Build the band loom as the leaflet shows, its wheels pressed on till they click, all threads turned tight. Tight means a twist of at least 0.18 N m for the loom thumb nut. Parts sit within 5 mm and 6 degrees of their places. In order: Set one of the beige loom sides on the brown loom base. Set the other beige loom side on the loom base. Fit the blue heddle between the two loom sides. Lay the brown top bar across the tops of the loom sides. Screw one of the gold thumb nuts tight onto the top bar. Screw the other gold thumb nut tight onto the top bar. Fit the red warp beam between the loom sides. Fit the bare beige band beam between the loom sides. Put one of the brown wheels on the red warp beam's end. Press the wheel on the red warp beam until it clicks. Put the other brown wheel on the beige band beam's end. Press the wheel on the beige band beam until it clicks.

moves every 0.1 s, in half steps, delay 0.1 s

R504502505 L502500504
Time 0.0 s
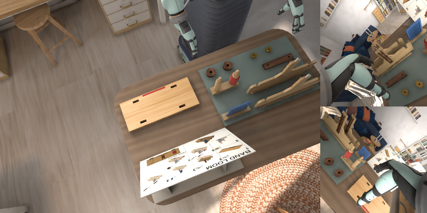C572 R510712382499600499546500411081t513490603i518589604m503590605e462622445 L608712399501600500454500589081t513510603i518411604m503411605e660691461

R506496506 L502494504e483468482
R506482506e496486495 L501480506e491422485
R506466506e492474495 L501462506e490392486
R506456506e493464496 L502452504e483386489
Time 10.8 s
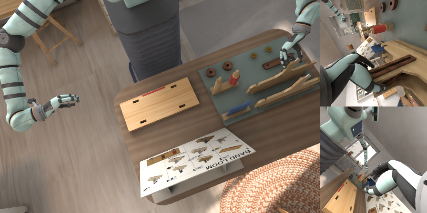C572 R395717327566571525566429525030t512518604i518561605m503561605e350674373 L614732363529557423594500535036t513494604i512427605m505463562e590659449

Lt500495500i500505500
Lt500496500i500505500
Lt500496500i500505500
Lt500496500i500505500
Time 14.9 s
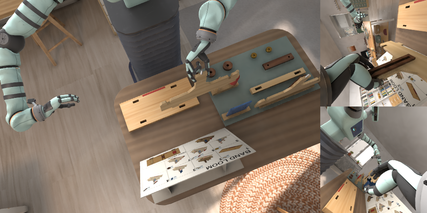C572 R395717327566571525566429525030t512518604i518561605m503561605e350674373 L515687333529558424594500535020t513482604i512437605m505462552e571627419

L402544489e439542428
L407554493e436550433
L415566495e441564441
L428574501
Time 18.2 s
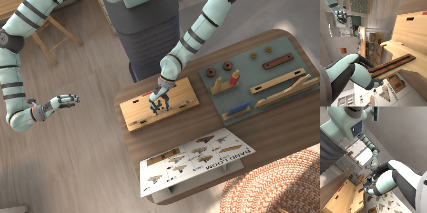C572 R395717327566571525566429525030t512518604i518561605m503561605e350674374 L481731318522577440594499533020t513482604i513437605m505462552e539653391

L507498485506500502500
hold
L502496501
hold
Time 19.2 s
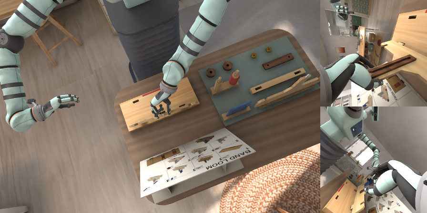C572 R395717327566570525566429525030t512518604i518561605m503561605e350674374 L482730315520580443594499533020t512482604i513437605m505462552e535650390

L495484518494500498500
L491486525489498498500
L491490532485498497500
L489492536482498495500
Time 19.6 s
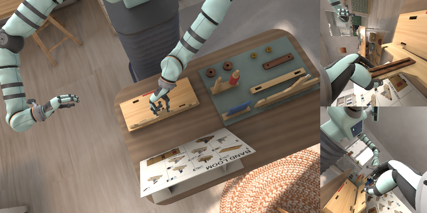C572 R395717327566570525566429525030t512518604i518561605m503561605e350674374 L481728317522577440594499534020t512482604i513437605m505462552e539651391

L488494537482498495500e519530507
L488494537482498495500
L486494536482500495500
L488496533484500495500
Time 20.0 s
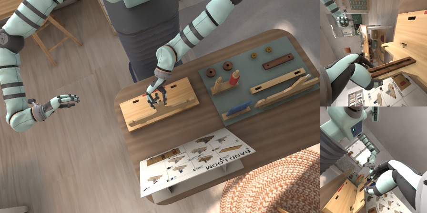C572 R395717327566570525566429525030t512518604i518561605m503561605e350674374 L479727325526567430594501535020t512482604i513437605m505462552e545658393

L494496525488498497500
L496496517
L499494509496500500500
L500496504
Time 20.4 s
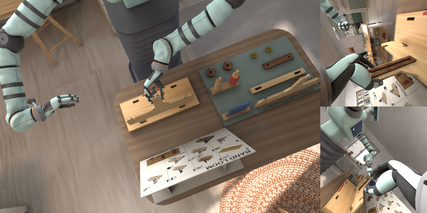C572 R395717327566570525566429525030t512518604i518561605m503561605e350674374 L477726329528559424593502536020t512482604i513437605m505462552e546663395

hold
hold
hold
hold
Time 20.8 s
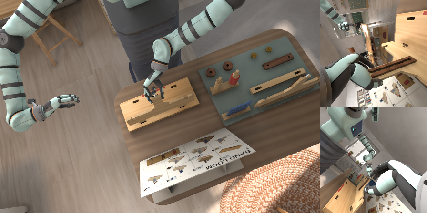C572 R395717327566570525566429525030t512518604i518561605m503561605e350674374 L476726330528558424593502535020t512482604i513437605m505462552e546663395

L500504512t507458479
L498512518499500502500
L499510513
L501504503501500503500
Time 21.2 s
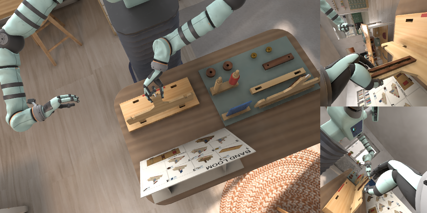C572 R395717327566570525566429525030t512518604i518561605m503561605e350674374 L476728331528558424593502535020t513482604i513437605m505462552e547665395

L508502488509500504500
L512498474517500506500
L514496466521498509500
L514496466521500509500
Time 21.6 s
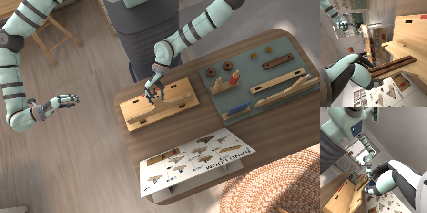C572 R395717327566571525566429525030t512518604i518561605m503561605e350674374 L477729328526564428593502536020t513482604i513437605m505462552e546664395

L516498468521500509500e477462488
L516500468519500507500e470460488
L515500469516500508500
L514500471515500507500
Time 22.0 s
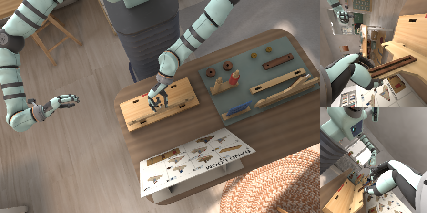C572 R395717327566571525566429525030t512518604i518561605m503561605e350674374 L480730321522576439593502536020t513482604i513437605m505462552e541655392

L511500476509500504500
L507498485505500503500
L506496494
L502496501
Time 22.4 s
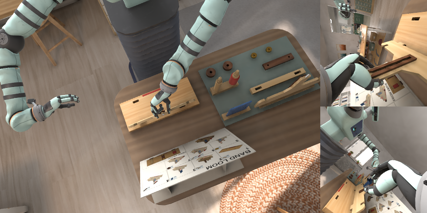C572 R395717327566570525566429525030t512518604i518561605m503561605e350674374 L482731315519582446593502536020t513482604i513437605m505462552e535651390

hold
hold
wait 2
L502498504
hold
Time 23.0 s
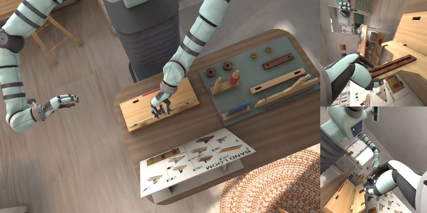C572 R395717327566570525566429525030t512518604i518561605m503561605e350674374 L482731315519582446593503537020t513482604i513437605m505462552e535651390

L502498504
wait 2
L500496507496502500500
L499492509492504497500
L502494504
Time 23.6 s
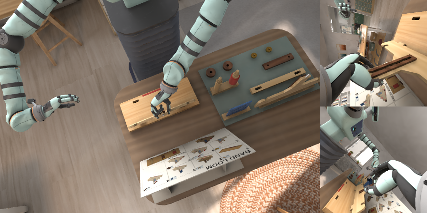C572 R395717327566570525566429525030t512518604i518561605m503561605e350674374 L482731315519581445593503536020t513482604i513437605m505462552e536652390

L503496499497500501500
hold
L502496501
hold
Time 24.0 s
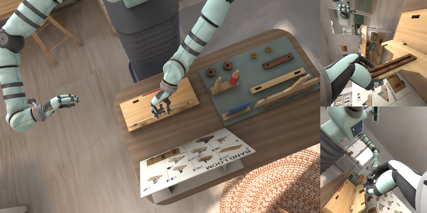C572 R395717327566571525566429525030t512518604i518561605m503561605e350674374 L482731315519580443594503535020t513482604i513437605m505462552e537653391

hold
L500498507497502498500
L499498513493502496500
L496498521489502495500
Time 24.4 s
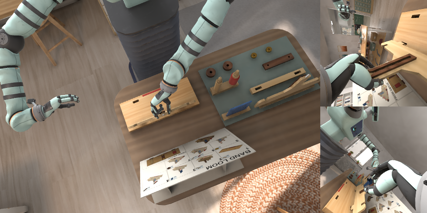C572 R395717327566570525566429525030t512518604i518561605m503561605e350674374 L482731315520579442594502535020t513482604i513437605m505462552e537653391

L493496526486502496500
L491496532483500494500
L490498534480500494500
L490502534482500495500
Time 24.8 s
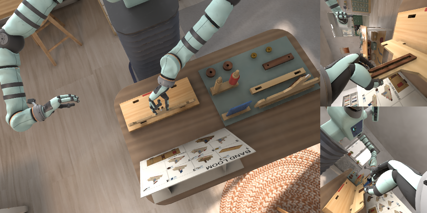C572 R395717327566570525566429525030t512518604i518561605m503561605e350674374 L480730320523572434594501534020t513482604i513436605m505462552e543659393

L491506532484500495500
L492510528484500495500
L492514523486500496500
L495516518492500497500
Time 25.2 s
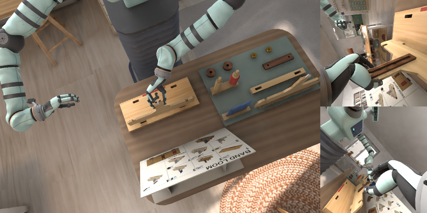C572 R395717327566570525566429525030t512518604i518561605m503561605e350674373 L478730326526561425594502534020t511482604i512436605m505462552e547667395

L497516512497500498500
Lt511459479i509546476
hold
L501508503
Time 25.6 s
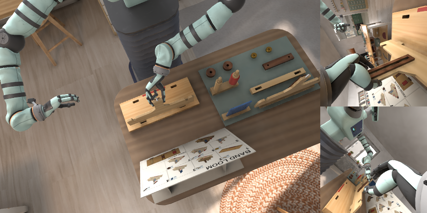C572 R395717327566571525566429525030t512518604i518561605m503561605e351674373 L477731328527557422594502534020t509482604i512436605m505462552e547671396

hold
hold
L502504501
L502500501
L501494503500500500500
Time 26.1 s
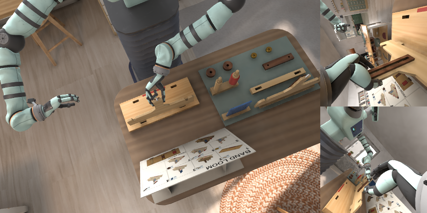C572 R395717327566571525566429525030t512518604i518561605m503561605e351674373 L477731328527557422594502534020t511482604i512436605m505462552e547671396

L500488504
L496482509
L493480515497498501500
L493484515
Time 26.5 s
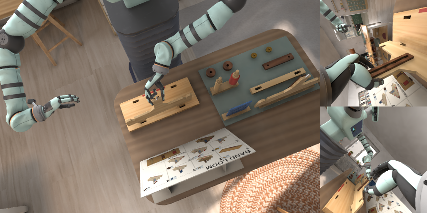C572 R395717327566571525566429525030t512518604i518561605m503561605e350674373 L477729329527556422594501534020t515482604i512436605m505462552e547669396

L494488513e496490495
L498492506498500499500e496490495
hold
hold
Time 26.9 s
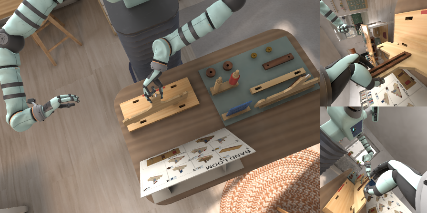C572 R395717327566571525566429525030t512518604i518561605m503561605e350674374 L476727330528555421594501534019t518481604i512436605m505462552e547668396

hold
L505502503500504496500t501459480
L509506501503510488500
L511508498504512486500
